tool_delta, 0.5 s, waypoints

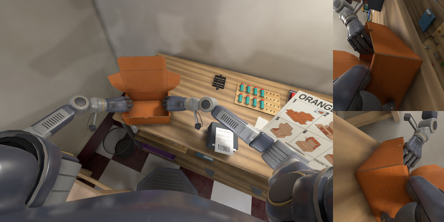R 16 603 393, -27 77 58, -96 -20 -18, 6, tips 15 39 121, 21 60 123, 4 60 124, -12 61 121, -27 63 109. L -221 605 387, 11 81 57, -99 9 6, 4, tips 15 -41 121, 21 -60 125, 4 -61 125, -13 -61 122, -28 -61 109. Base. Head 6 59. Camera 632, 0 86 51, 100 0 0

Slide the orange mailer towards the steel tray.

R509495511500493496494t502514495i499495499m500498499r500499499l499499500 L503500503500501500496t503485493i499509497m500504499r501502500l500502500
